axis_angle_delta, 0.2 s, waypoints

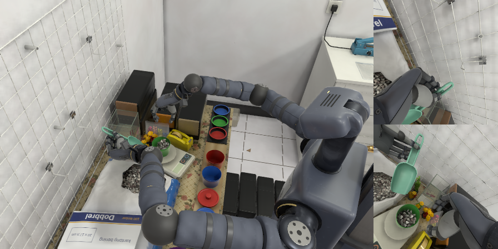R 677 -113 188, 4 4 -100, 93 37 5, 44, tips 15 18 124, 24 76 125, 6 76 125, -10 40 66, -22 39 60. L 756 116 241, 81 -59 5, -49 -62 62, 0, tips 15 -38 124, 23 -52 125, 4 -50 126, -12 -48 121, -27 -48 109. Base. Camera 125 691 1044, 36 -65 -67, -86 -50 3

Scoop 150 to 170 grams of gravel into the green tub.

right position: 0.0 0.0 0.0; gripper: 4.4; thumb: 0.0 0.0 0.0; index: 0.0 0.0 0.0; middle: 0.0 0.0 0.0; ring: 0.0 0.0 0.0; little: 0.0 0.0 0.0
left position: 1.1 2.1 -1.3; rotation: 0.15 -0.21 -0.97 12.9; thumb: -0.2 -2.9 -1.4; index: -0.3 1.4 -0.6; middle: 0.0 0.7 -0.3; ring: 0.1 0.6 -0.3; little: 0.0 0.1 0.0
base: 0.0 0.0 0.0
